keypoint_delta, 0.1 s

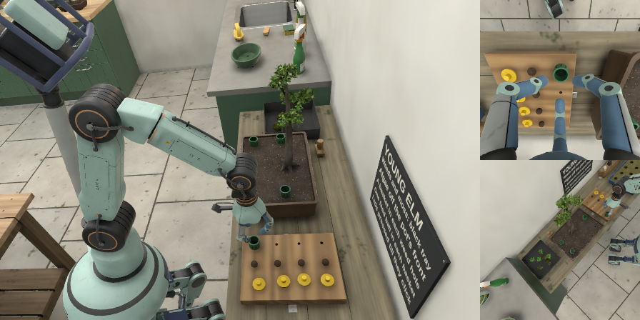R -60 796 542, 1 100 0, 53 0 85, 44, tips 0 -30 147, 26 15 146, -26 15 146. Base. Camera 911, -8 68 73, 99 12 0

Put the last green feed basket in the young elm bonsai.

R500516502503501503498501495t500500500i499499500m500499500 B500500500
